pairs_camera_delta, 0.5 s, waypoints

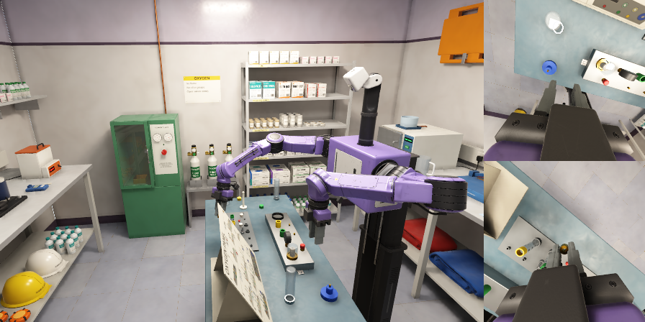R -107 254 1374, -14 98 10, -83 -17 53, 17. L 261 270 1007, 2 95 31, -24 -30 92, 32. Base. Camera 792, -1 -95 -32

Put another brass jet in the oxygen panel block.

R: position x=+142 y=-18 z=-2 rotation rx=+0.1 ry=-12.9 rz=-4.5 grip=-17 | L: position x=+0 y=+0 z=+0 rotation rx=-0.1 ry=+0.0 rz=+0.0 | base forward=+0 left=+0 turn_left=+0.0
